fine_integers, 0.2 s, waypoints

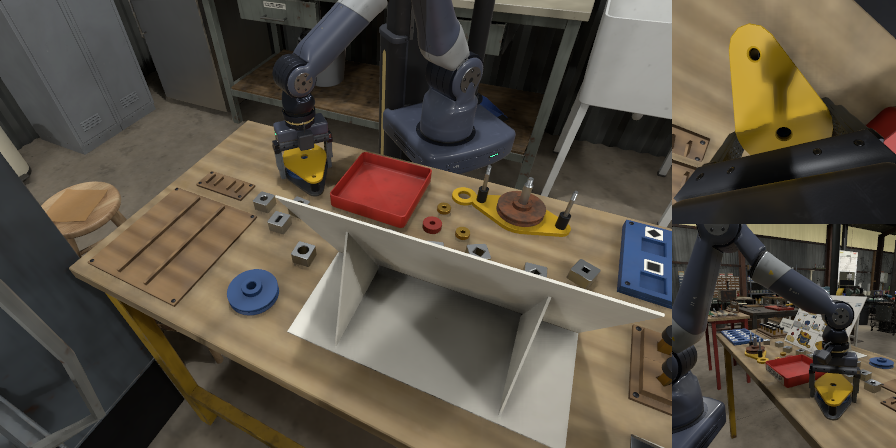R 142 -439 13, 0 -1 -100, 5 100 -1, 101. Camera 916 -630 607, -67 22 -70, 36 93 -6
14184,-43913,1326,-710,-31400,149,10119

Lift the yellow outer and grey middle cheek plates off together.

14228,-43884,1645,-699,-31399,156,9121
